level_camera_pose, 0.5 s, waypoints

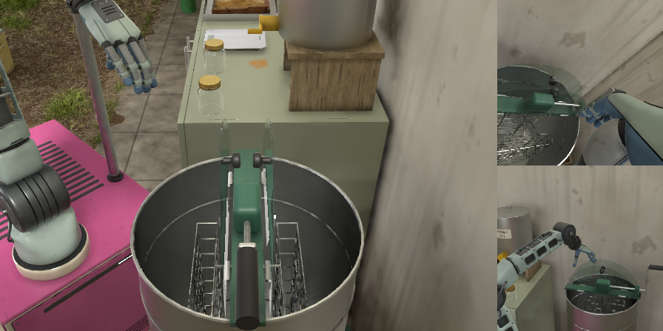R -191 354 701, 0 100 0, 75 0 -67, 81, tips 13 -10 103, 18 89 104, 3 90 105, -11 90 102, -24 88 86. Camera 1591, 0 61 79, 100 0 0
R452589425500600500575500433081t500500500i500500500m500500500r500500500l500500500

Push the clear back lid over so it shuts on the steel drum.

R485597425500600501599500488081
